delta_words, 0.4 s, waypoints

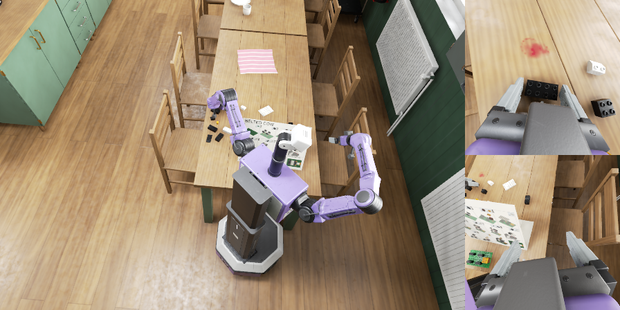R 653 1339 1001, -14 76 63, 98 0 21, 94. L 2 1657 1511, 34 75 56, 85 0 -52, 75. Base. Camera 2431, 3 84 55, 100 -4 0

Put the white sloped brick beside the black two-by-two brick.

R right 0 L right 11 up 37 tipnear 3 tipleft 1 B500500500
